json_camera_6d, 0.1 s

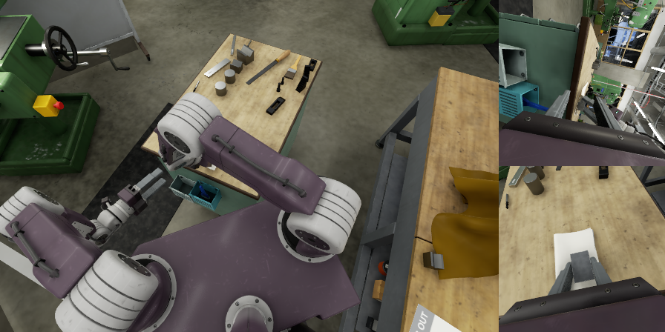R -152 -45 906, 21 -7 97, 92 35 -18, 39. L -325 41 860, 56 -64 53, 11 -58 -81, 55. Camera 1618, 0 -45 -89
{"right": {"position": [-0.152, -0.045, 0.906], "rotation": [0.329, -0.934, -0.138, 0.920, 0.350, -0.176], "gripper": 0.039}, "left": {"position": [-0.325, 0.041, 0.860], "rotation": [-0.823, -0.508, 0.253, 0.110, -0.580, -0.807], "gripper": 0.055}}

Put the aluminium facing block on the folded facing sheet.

{"right": {"position": [-0.152, -0.045, 0.907], "rotation": [0.329, -0.934, -0.138, 0.920, 0.350, -0.176], "gripper": 0.029}, "left": {"position": [-0.325, 0.041, 0.860], "rotation": [-0.823, -0.508, 0.253, 0.110, -0.580, -0.807], "gripper": 0.055}}
